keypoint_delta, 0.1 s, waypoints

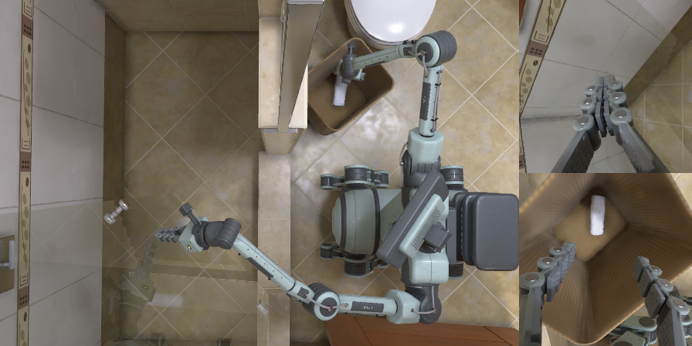R 286 1805 398, 14 99 9, 95 -11 -28, 72. L -311 1319 -153, -81 58 -8, 37 62 69, 0. Camera 2293, -3 100 1, 100 3 0

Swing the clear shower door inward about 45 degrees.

R501501501500500499500500501 L494500495502503502498497496
